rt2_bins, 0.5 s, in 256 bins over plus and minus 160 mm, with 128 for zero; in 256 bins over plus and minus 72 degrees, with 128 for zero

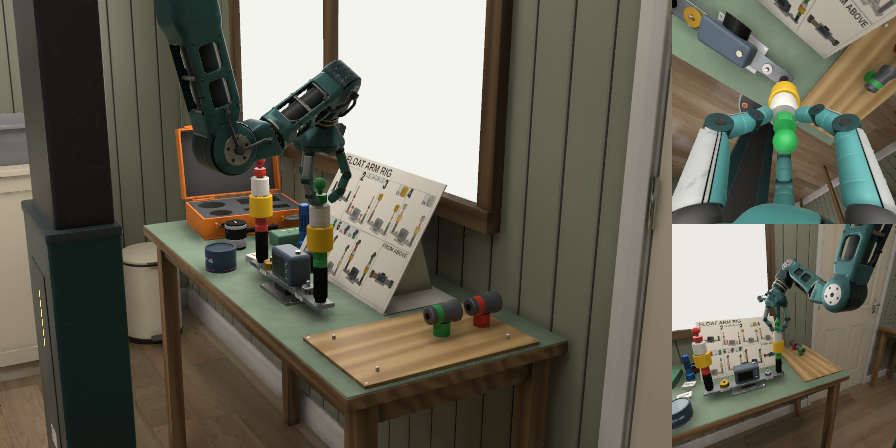R 387 115 250, 0 0 -100, 8 -100 0, 30, tips 0 -24 152, 21 12 152, -19 11 153. Base. Camera -346 -1297 635, 46 85 -27, 88 -48 0

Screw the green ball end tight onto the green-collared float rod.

0 128 128 128 128 128 64 241 128 139 124 115 121 122 138 122 121 128 128 128
